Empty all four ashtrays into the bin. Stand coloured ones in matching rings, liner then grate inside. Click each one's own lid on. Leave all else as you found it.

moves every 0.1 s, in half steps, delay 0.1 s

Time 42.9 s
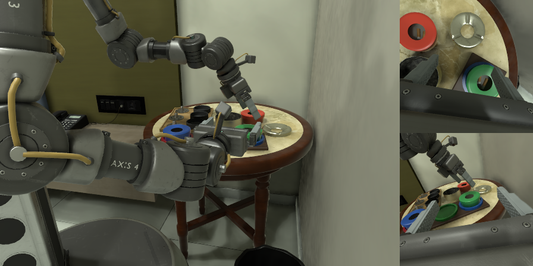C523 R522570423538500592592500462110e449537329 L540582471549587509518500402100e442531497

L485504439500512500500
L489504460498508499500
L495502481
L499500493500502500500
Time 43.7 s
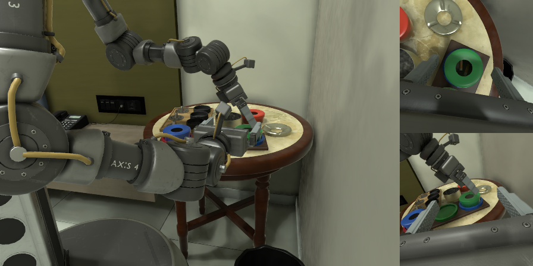C523 R522569423538500592592500462110e449537329 L538583462550587506511500401100e443532496

L500534500
L502532501
L499526502
L500518500
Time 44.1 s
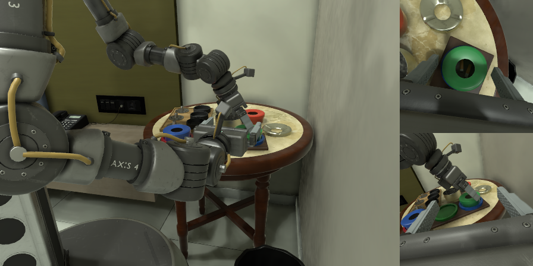C523 R522569423538500592592500462110e449537329 L538590462549587506511500401100e443531496

hold
hold
hold
L500500500500500500460
L500500500500500500460
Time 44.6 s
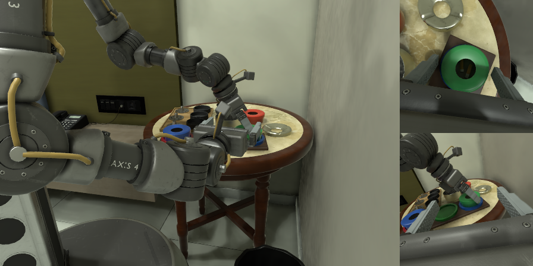C523 R522569423538500592592500462110e449537329 L538591462550587506511500401100e444531496

L500500500500500500460
L500500500500500500460
L500500500500500500490
L500500500500500500490
L500494500500500500490
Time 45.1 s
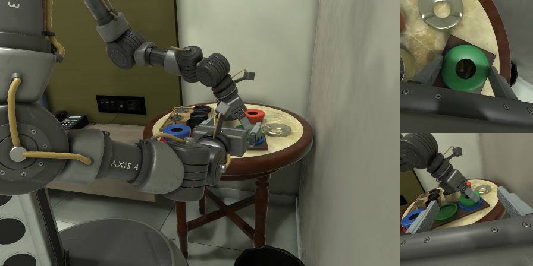C523 R522569423538500592592500462110e449537329 L538591462549587506511500401085e444531496

L500484500
L500466500
L498446499
L498428495500502500500e488510482
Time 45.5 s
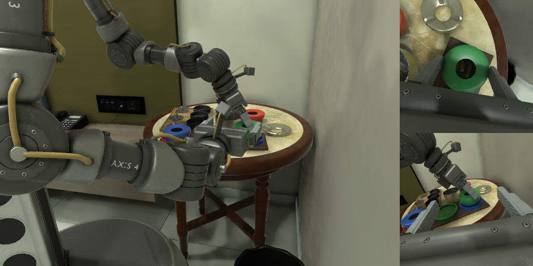C523 R522570423538500592592500462110e449537329 L538585462549587506511500401085e443531496

L498414486500504500500e489514465
R502500505 L494418473500506500500e496514455
R506500516 L491430461500508500500e501510454
R514500537 L490454458500508500500
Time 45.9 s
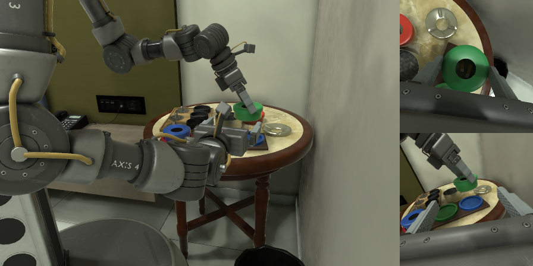C523 R523570424538500592592500462110e449538330 L536568457550587503507500400085e441534488

R524500559 L493474466500508500500
R530500575 L495490481
R533500583
R533500583
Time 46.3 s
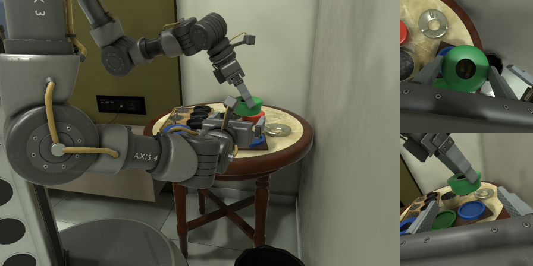C523 R528570439538500592592500462110e456540341 L535565452550587502503500400085e442535484

R529498572
R522498558
R518500547
R515500535
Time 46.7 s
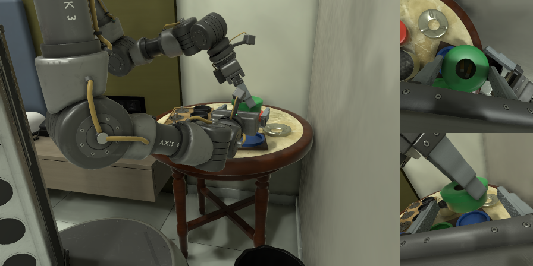C523 R534570452538500592592500462110e463541352 L535565452550587502503500400085e442535484

R509500524
R505500513
hold
hold
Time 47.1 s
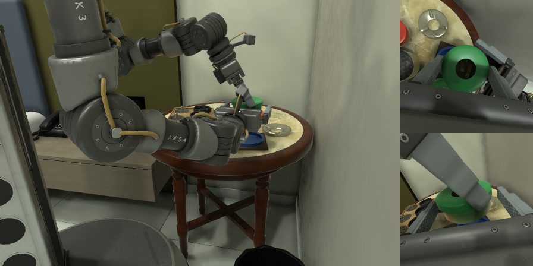C523 R535570455538500592592500462110e465541354 L535565452550587502503500400085e442535484

R501500498500500500460
R500500500500500500460
R500500500500500500460
R498498499500500500460
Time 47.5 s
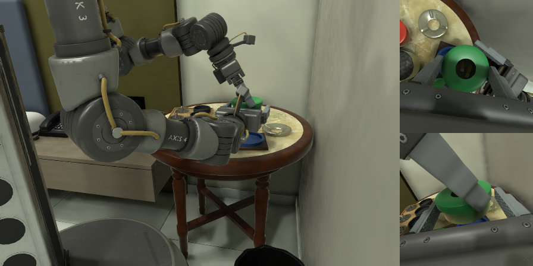C523 R535570455538500592592500462086e465541354 L535565452550587502503500400085e442535484

R498498499500500500460
R501500498500500500490
R501500498501500498490
R501500498501500498490 L500500500
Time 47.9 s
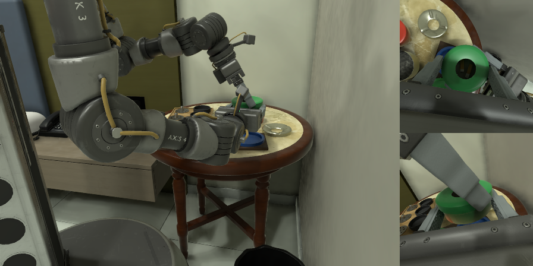C523 R535570455538500592592500462078e465541354 L535565452550587501503500400085e442535485

R500500500500500500500
hold
hold
hold
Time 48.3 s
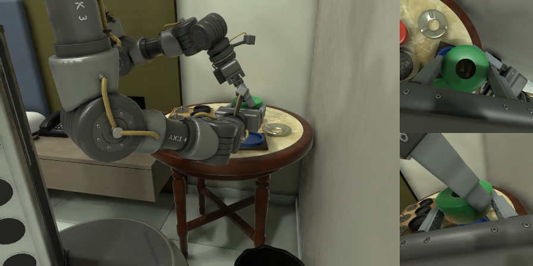C523 R535570455538500592592500462078e465541354 L535565452550587502503500400085e442535484

hold
L500496500
L500492500
L500484500
L498476499
L498468499
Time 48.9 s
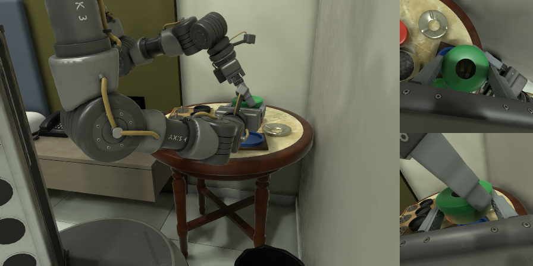C523 R535570455538500592592500462078e465541354 L536563452550587502503500400085e442535482

R501498498 L499466502
R502498486499502502500 L498476514500498500500
R505500469497502507500 L496488529500492500500
R506506442494504513500 L493494556500486500500
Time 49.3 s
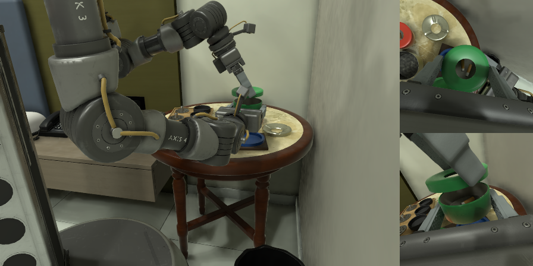C523 R536570453539501592592501461078e464541352 L535557454550587502504500400085e441536478

R510510419495506517500 L491500579500482500500
R512520403493508521500 L488510595500478500500
R514530399491510525500 L487520604500476500500
R513546401491510525500e482494453 L488532606502476501500
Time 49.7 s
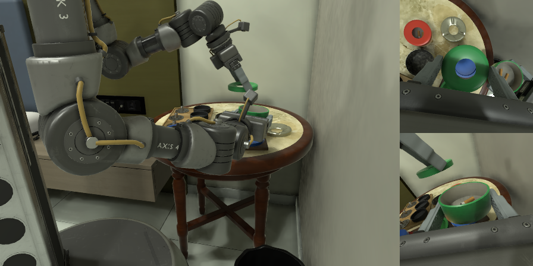C523 R538573436542511590589511457078e459541340 L533558471549587508518499402085e436537483

R513556407491510525500 L490538603502478501500
R513570416491512525500 L490540603500476500500
R511580426491512525500 L489542600500476500500
R508592438493514525500 L486544601501478498500e473490556
